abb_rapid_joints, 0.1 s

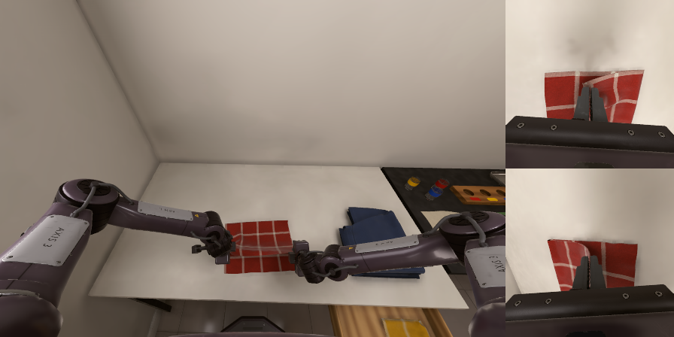R joints 62 44 -127 102 -3 -50 27, 410 -175 873, 52 2 -85, -85 -3 -52, 2. L joints 71 25 -124 93 -42 -33 66, 416 110 873, 26 2 -97, 97 4 26, 2. Torso joints 934. Base. Head 0 46. Camera 137 -1 1646, 69 0 -72, 0 -100 0
T_ROB_R: MoveAbsJ [62.2,43.6,-127.5,102.3,-3.1,-49.9,26.8], vmax, fine, tool0;
T_ROB_R: g_MoveTo 2.0;
T_ROB_L: MoveAbsJ [71.0,24.9,-124.1,92.7,-42.0,-33.0,65.7], vmax, fine, tool0;
T_ROB_L: g_MoveTo 2.2;
Set_torso [934.0];
Set_base [0.0,0.0,0.0];
Set_head [0.1,45.8];

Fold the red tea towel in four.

T_ROB_R: MoveAbsJ [59.1,43.2,-128.2,101.1,3.9,-50.9,22.0], vmax, fine, tool0;
T_ROB_R: g_MoveTo 3.4;
T_ROB_L: MoveAbsJ [69.7,24.6,-124.7,92.2,-40.7,-33.9,65.2], vmax, fine, tool0;
T_ROB_L: g_MoveTo 3.7;
Set_base [-0.2,-0.1,0.0];
Set_head [0.1,45.9];
